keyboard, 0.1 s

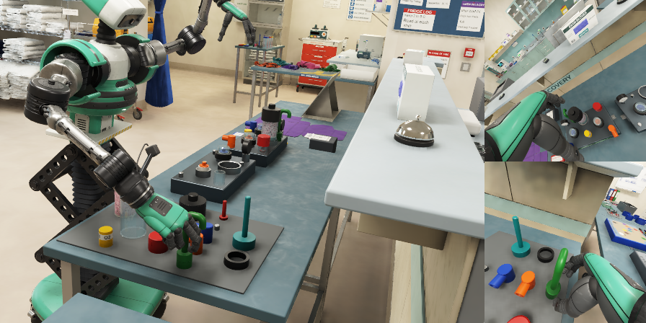R -96 504 893, 16 92 36, 91 0 -42, 48, tips 15 15 125, 24 78 125, 7 78 125, -10 40 66, -21 40 59. L -15 128 1755, 0 100 0, -98 0 21, 96, tips 15 12 123, 21 -106 124, 4 -106 125, -13 -107 122, -28 -104 102. Base. Camera 575, 3 33 95, 100 -8 0

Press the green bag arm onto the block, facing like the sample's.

R> d2 f8 w4
